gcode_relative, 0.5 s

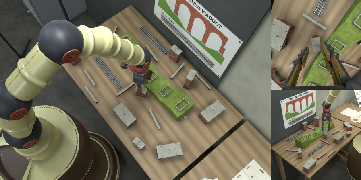R 539 -38 121, 0 0 -100, 84 55 0, 44. Base. Camera 223 -429 1298, 22 31 -93, 78 -63 -3

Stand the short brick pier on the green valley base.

G91 G1 X-1.8 Y1.7 Z-18.5 A0.0 B0.1 C3.0 S43.9
